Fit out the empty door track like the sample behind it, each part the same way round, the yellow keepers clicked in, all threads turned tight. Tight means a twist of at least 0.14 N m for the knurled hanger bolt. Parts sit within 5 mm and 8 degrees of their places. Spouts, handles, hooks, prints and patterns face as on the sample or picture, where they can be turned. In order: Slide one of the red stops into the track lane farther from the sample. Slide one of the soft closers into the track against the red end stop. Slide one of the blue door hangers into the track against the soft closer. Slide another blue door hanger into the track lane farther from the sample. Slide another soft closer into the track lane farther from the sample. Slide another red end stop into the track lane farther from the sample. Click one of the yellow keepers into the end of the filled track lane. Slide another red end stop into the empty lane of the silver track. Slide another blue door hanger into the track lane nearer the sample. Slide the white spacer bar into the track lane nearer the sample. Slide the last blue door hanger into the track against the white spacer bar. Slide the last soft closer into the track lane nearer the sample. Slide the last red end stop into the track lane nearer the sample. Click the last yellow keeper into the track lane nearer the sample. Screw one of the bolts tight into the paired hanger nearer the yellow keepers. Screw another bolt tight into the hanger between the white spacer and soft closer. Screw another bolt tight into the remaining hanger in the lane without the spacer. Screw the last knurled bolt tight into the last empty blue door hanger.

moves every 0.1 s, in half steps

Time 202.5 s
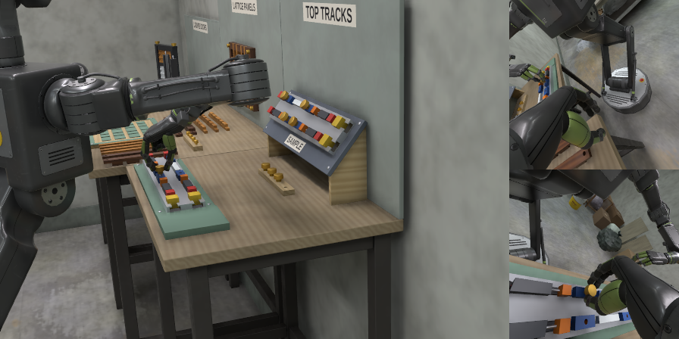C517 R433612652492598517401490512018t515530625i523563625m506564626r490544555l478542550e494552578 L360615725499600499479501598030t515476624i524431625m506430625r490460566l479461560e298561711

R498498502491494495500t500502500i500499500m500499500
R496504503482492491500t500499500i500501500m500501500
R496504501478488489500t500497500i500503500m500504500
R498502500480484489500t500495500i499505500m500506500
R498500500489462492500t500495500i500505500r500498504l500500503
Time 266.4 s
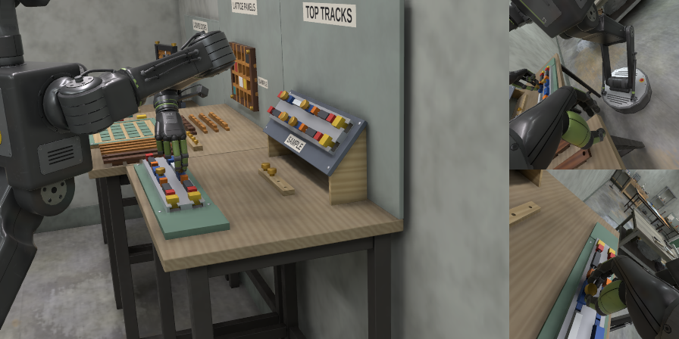C517 R445614656500600500516500401017t515532624i524564625m506563625r490540565l479539558e474542622 L360615725499600499479501598030t515476624i524431625m506430625r490460566l479461560e298560711

R502498498500592500500t504531486i498485495m499485493r500500497l501500497e521514478
R501498496500602500500i498484494m500484493r500500497l501501497
R501498496500604500500t504530487r500500497l501500498
R499498496500604500500t504529488i497484495m500485494r500500497l500500498
R499500496500604500500t503525490i497487496m499487495r500500497l500500498e538506433
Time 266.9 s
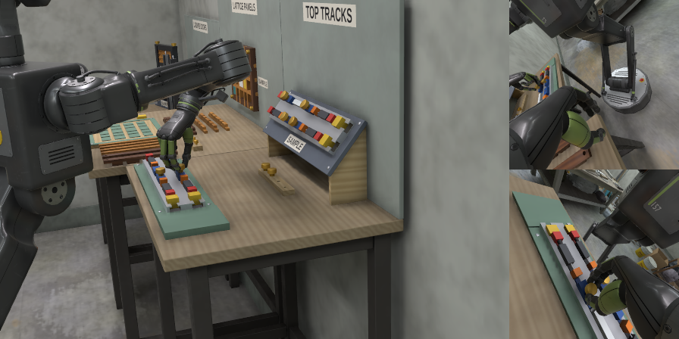C517 R446614656500600500428500431016t515533624i524563625m507563625r490540560l479539554e483546611 L360615725499600499479501598030t515476624i524431625m506430625r490460566l479461560e298560711

R499498496502602500500t503521492i497490497m499490496l500500498
R499498496502602500500t502515495i498492498m499492497r500501497l500501498e533496418
R499500496502604502500t502511497i499494498m500494498l500501498e528492412
R500500498500604502500t501510497i499495498m500495498
R500498498500596502500t501505498i499497499m500498499e512482425
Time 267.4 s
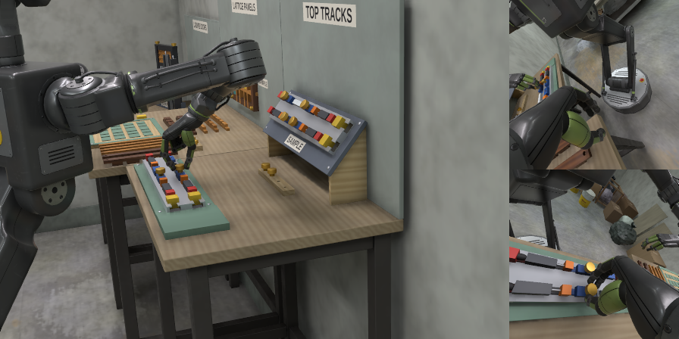C517 R446614656500600500402500522017t515531624i524564625m506563625r490541557l478541552e491544588 L360615725499600499479501598030t515476624i524431625m506430625r490460566l479461560e298560711

R500498498500584500500t500501500i500500501m499500500r500499501l500499501
R498498498t500499500i500503500m500502500e505500467
R498498498502482500500t501497500i500504500m500504500r500500501e503524508
R500500500500434500500t501495500i500506500m501505500r500500502l500500502
R500500500500408500500t501494500i500503500r500500504e490524577
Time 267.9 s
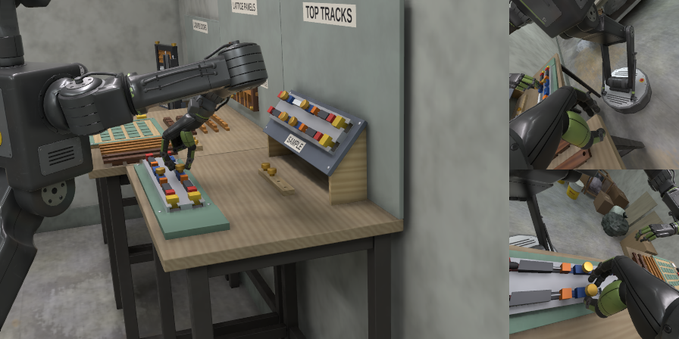C517 R446614656500600500401500517028t515526624i524569625m506568625r490540559l478540553e492545585 L360615725499600499479501598030t515476624i524431625m506430625r490460566l479461560e298561712

R500498500500398502500t500497500r500499504l500500504
R500498498500396500500r500501504e474510591
R497498496500394500500r500501504l500500503
R497498496500396500500l501500502e464500581
R500498498500396500500e458486578
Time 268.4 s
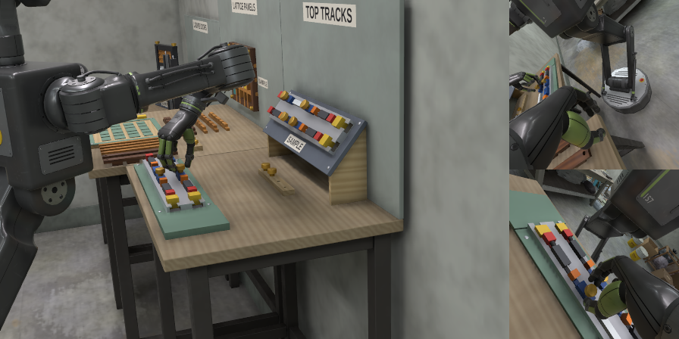C517 R445614656499600500432500426030t515524624i524569625m506569625r490541565l478540558e485548607 L360615725499600499479501598030t515476624i524431625m506430625r490460566l479461560e298560711

R502498498500396498500r500500501l501500501
R502498498500396498500t500504500i500496500m500496500l500499502e462490555
R500500498500398500500e466484542
R500498498502406500500i500496500m500496500l500500501
R499498496500416500500t500503500i500496500m500497500
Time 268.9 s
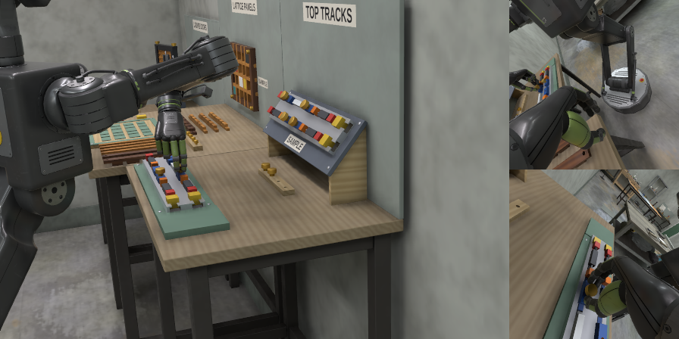C517 R445614656499600500520500402022t515528624i524565625m506565625r490541566l479539560e476544621 L360615725499600499479501598030t515476624i524431625m506430625r490460566l479461560e298560711

R501498496500458500500t500501500i500499500m500500501
R502498498500520500500t501508498i499496499m500496499l500500499e500498500
R502500498500568500500t502520493i498491497m499491496r500500497l500500497
R502500498500592500500l501500497e521512476
R499498496500602500500t502519494i499491497m500491496r500500497
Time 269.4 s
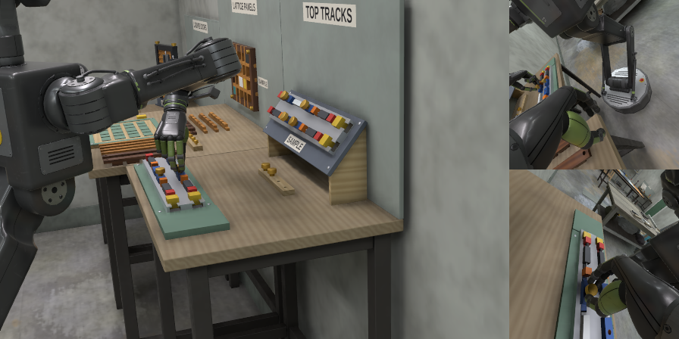C517 R446614656500600500480500402017t515531623i523563625m505563625r491541563l479539557e477545619 L360615725499600499479501598030t515476624i524431625m506430625r490460566l479461560e298560712

R499498496500604500500t502520493i499489496m500490495r499500497l501501498e533510454
R499498496502604500500t503522492m500489495l500500498
R500498498502604500500t503524491i498488496m499488495r500500497l500500498e536502435
R500498498500604500500t504526490i498487496r500501497l500500498
R500498498500604500500t504526489m500487494l500501498e532494420
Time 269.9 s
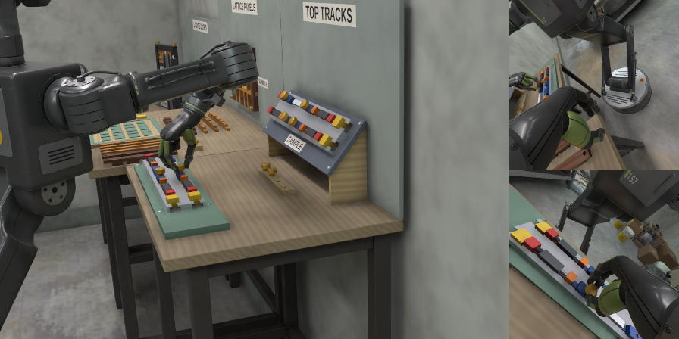C517 R446614656501600500407500464016t515532623i524562625m505563624r490541559l479540554e487546602 L360615725499600499479501598030t515476624i524431625m506430625r490460566l479461560e298560711

R499498496500602502500t504528488i497486495m500486494r500501497l500501498
R499498496500604502500t504526489i497487495m500487494l500501498e521484414
R499500496502596500500t504524490m499488494r500501498
R500498498502584500500t504522492i498488496m500489496l500501499
R500498498500558502500t503520493i498489496m500490496r499501499l500501499e500476462
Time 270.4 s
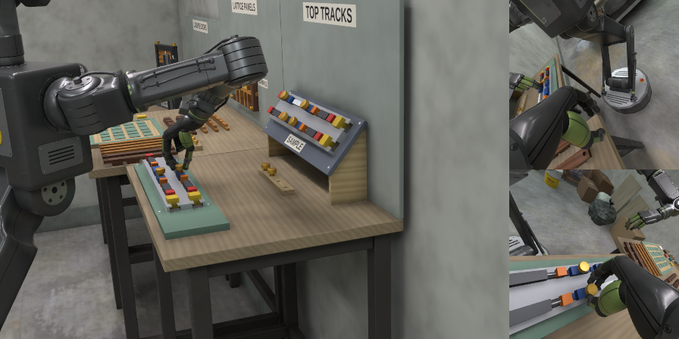C517 R446614656500600500413500549016t515532623i524563625m506563625r490542556l478541551e492542581 L360615725499600499479501598030t515476624i524431625m506430625r490460566l479461560e298560711

R500498498500526502500i498490496m500491496
Rt503518494i498490497m500491496
Rt503517494i498491497r500501500
Rt503520493i498490497
R500498498500484498500t501510497i499495498m500495498
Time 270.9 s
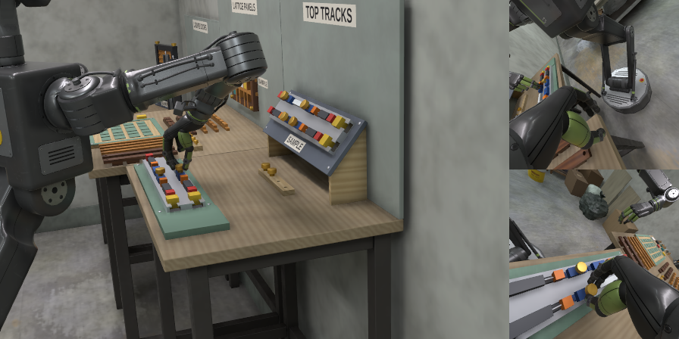C517 R446614656500600500415500553017t515531623i523563625m506563625r490543556l478542551e492540579 L360615725499600499479501598030t515476624i524431625m506430625r490460566l479461560e298560712

R500498498500454498500t499500500i500499500m499500500r500499500
R500498500500426500500t499498500i500502500m500502500
R500500500500408500500t499496500i500504500m500504500e491524572
R498500498500398500500m500504500
R498498498500396500500e474510589
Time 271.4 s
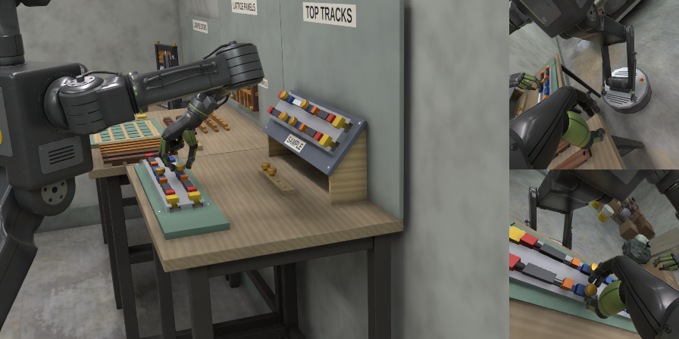C517 R446614656500600500403500477025t515527624i523567625m506567625r490542556l478542551e490546594 L361615725499600499479501598030t515476624i524431625m506430625r490460566l479461560e298560712

R499498496500396500500t500498500m500502500r500499502l500499501
R499498496500396500500i500501500r500499506l501498505e464498579
R499498496500396500500t500498501m501502501r500499505l501499504
R502498498500398498500l500499502e462492563
R502500498500396498500t500503501i500497501m500496501r500499505l501499505
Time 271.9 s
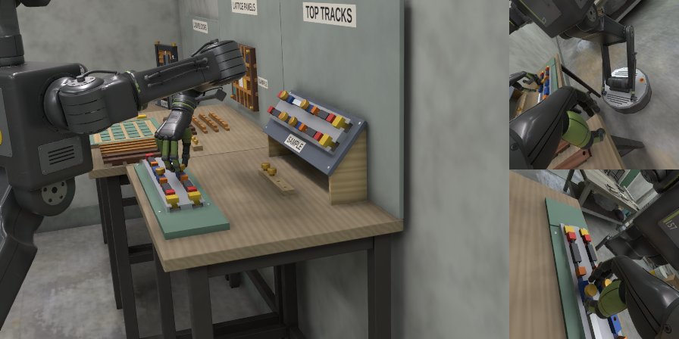C517 R446614656500600500466500406029t514525624i523568625m506569626r490541561l478540555e481546615 L360615725499600499479501598030t515476624i524431625m506430625r490460566l479461560e298560711

R502498498500396498500t501505500m500495500e467490544
R500498498500404500500t501506500i500496500m500495500r500500504
R500498498500418500500t501505499m500497499l500500501e483490519
Rt501515496i499493498m500493497r500501498l500500499
R501500496500520500500t502526490i498487496m499488494r500500497l500500497
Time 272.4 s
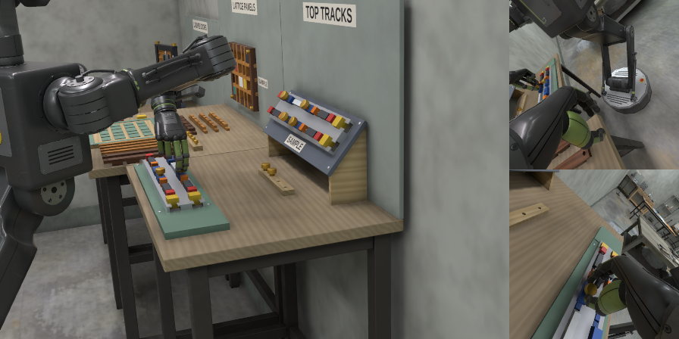C517 R445614656500600500529500404018t516531624i523565625m506563625r490541565l479539559e475544622 L360615725499600499479501598030t515476624i524431625m506430625r490460566l479461560e298560711

R501500496500568500500t502530487i498484494m499486493r500500497l501500497e512510488
R502498498500592500500t503527489i498485495m499487494r500500497
R501498496500602500500r500500497l501501498e527508465
R499498496502604500500t503522492i498488496m500488496r500500497l501500498
R499498496502604500500t503519493i499490497m501490497r500500497l500500498e535504444
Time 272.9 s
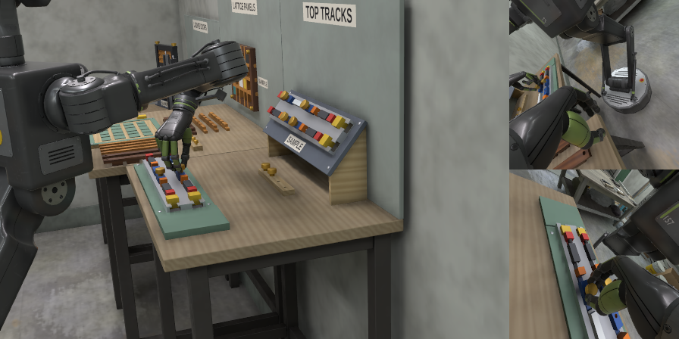C517 R446614656500600500443500418016t515532624i524564625m505563625r490540560l479539555e481546614 L360615725499600499479501598030t515476624i524431625m506430625r490460566l479461560e298560711

R499498496500604502500t502517494i499491497m501492497l500500498
R499498496500604502500t502512496i499494498m500494497r500501497l500500498e535500428
R500500498500604500500t502510497m500495498l500501498
R500498498500602500500t502509498i499495499e527492417
R499498496502602500500t502513496i499493498m500494498r499501499
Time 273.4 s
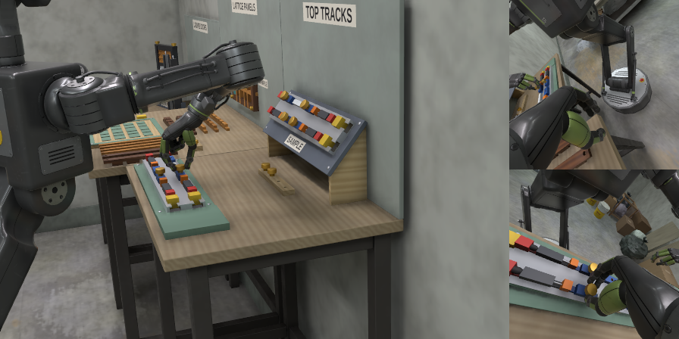C517 R446614656500600500400500503018t515530624i524563625m506563625r490541557l479540552e490545593 L360615725499600499479501598030t515476624i524431625m506430625r490460566l479461560e298560711

R500498498502598500500t501507498i499497499m500497499e513478419
R500498498500584502500t500501500i500501500m499500500r500500501l500499501
Rt500498500i500503500m500502500r501499501
R500498498500480500500t501496500i500504500m500504500
R500500500500432498500i500504500m500504500e496518551
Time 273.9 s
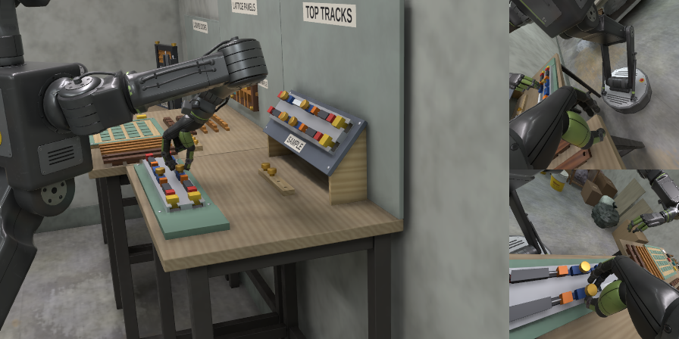C517 R446614656500600500406500533024t515527624i524567625m506566625r491541558l478539553e492543582 L360615725499600499479501598030t515476624i524431625m506430625r490460566l479461560e298560712

R500500500500408500500i500502500
R498498498500400500500t500498500i500501500m500502500r500500502l500500502e483518584
R498498498500396500500r499501504
R500498498500396500500i500501500m500501500r499500504l500500504e468506588
R499498496500396500500r499500504
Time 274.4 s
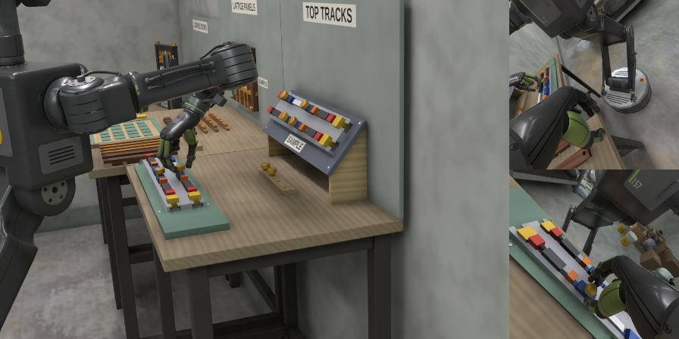C517 R446614656500600500413500450028t515525624i524568625m506568625r490541561l478539555e487547604 L360615725499600499479501598030t515476624i524431625m506430625r490460566l479461560e298560711

R499498496500396500500r500500502l500500503e463498571
R500498498500396500500r500500502l501500502
R500498498500396498500t500504500i500496500m500495500r500499503l501500502e462490555
R502500498502396498500
R502498498500404500500t500504500i500496500m500495500e473488533
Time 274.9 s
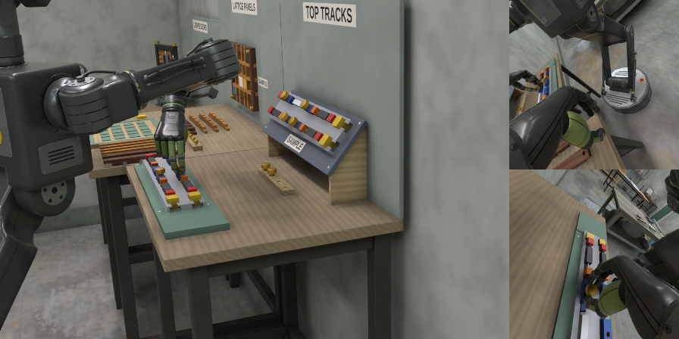C517 R446614656500600500505500400022t515528624i524566625m506565625r490540566l479539559e477546619 L360615725499600499479501598030t515476624i524431625m506430625r490460566l479461560e298560711

R499498496500416500500t500499500i499501500m501500500
R501498496500460500500t501509498i499496499m500496498r500501499l500500499
R502500498500520500500t502520494i498491498m500490496r500500497l500500497
R502500498500568500500t503527490i498487496m499487494e510504488
R500500498500592500500m499488495r500500497l501501497
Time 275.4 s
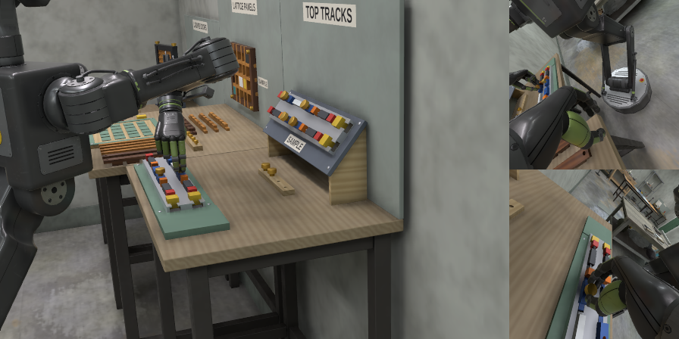C517 R446614656500600500499500400017t514532623i523564625m506562624r490540563l479539557e476545620 L360615725499600499479501598030t515476624i524431625m506430625r490460566l479461560e298560712

R500498498500602500500t504527489i498487495m499487494r500500497
R501498496500604500500t505530487i498485494m499485493r500500497l501501498e533510454
R501498496502604500500i498485495r500500497l500500498
R499498496502604500500t505528488i499486495m500487494l500500498e538500431
R499498496500604502500t504526490i499487496m501488495r500501497l500500498
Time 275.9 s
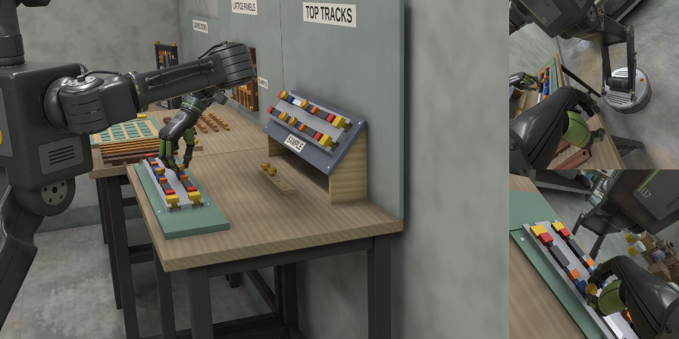C517 R446614656500600500416500446016t515532623i524564625m505562624r490540559l479540553e485547606 L360615725499600499479501598030t515476624i524431625m506430625r490460566l479461560e298560711

R500498498500604502500t503523491i498488496m501489495l500501498e532496420
R500500498500604500500t503520493i498490497m500490496r500501498
R499500496500602500500t503517494i498491497m499492497r500501499l500501499e521486414
R499498496502596500500t501509498i499496499m500496499
R500498498502584500500t500501500i501500500m501500500r500500501l500499501e505476441
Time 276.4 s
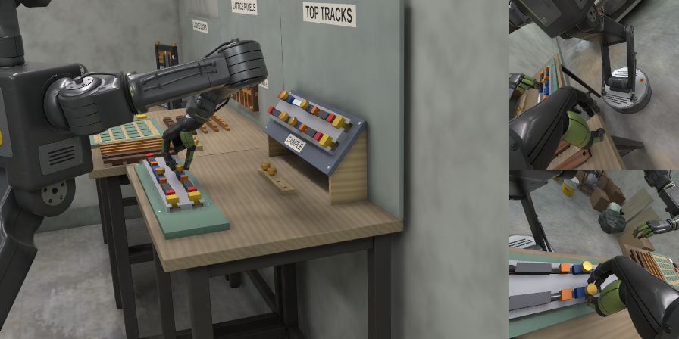C517 R446614656501600500407500538018t514531624i523564625m506563625r490541557l478542551e492544584 L360615725499600499479501598030t515476624i524431625m506430625r490460566l479461560e298561711

R498498498500542502500t500498500i501502500m501502500l500499501
R498500498500480502500t501497500i500504500m500504500
R500500500500432500500t501497500i500505500m500504500e497520547
R500500500500408500500i500502500
R500498498500398500500t500497500m500502500r500499502l501500501e482518588
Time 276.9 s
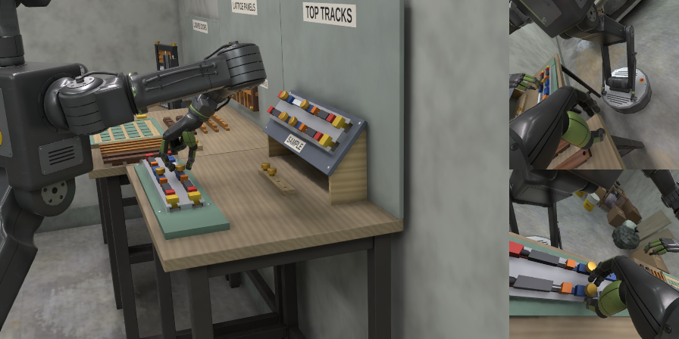C517 R446614656500600500400500507026t514527624i524569625m507568625r490541558l478541552e491546589 L361615725499600499479501598030t515476624i524431625m506430625r490460566l479461560e298560712

R499498496500396500500l500500503
R498498498502396500500i499501500l500499503e468504588
R500498498500396498500t501499500m500501500r500501504
R499498496500396498500m500502501l500500502e460498577
R500500498500396500500r500500504
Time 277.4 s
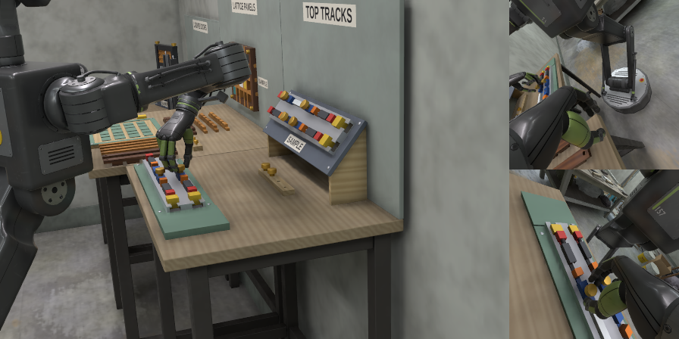C517 R445614656499600500448500414030t515525624i523569625m507569625r490541563l478540556e483547611 L360615725499600499479501598030t515476624i524431625m506430625r490460566l479461560e298560711

R502498498500396498500l501500502e462490555
R502498498502398498500r500500502
R500498498502404500500t500504501i500497501m500494500r500500502l501499503e475488530
R499498496500416500500
R501498496500442498500t500504500i500496500
